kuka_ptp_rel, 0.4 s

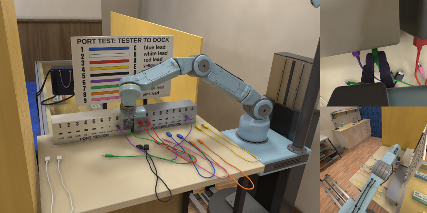R joints 10 53 17 57 -52 86 75, 725 -68 59, 1 -21 -98, -100 1 -1, 9. Torso joints 428. Base. Camera 1057 973 599, -39 -84 -38, -91 41 5

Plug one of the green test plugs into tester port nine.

PTP_REL {A1 0.80, A2 0.05, A3 -0.15, A4 -0.14, A5 0.18, A6 -0.18, A7 -0.87}
GRIP(0.1)
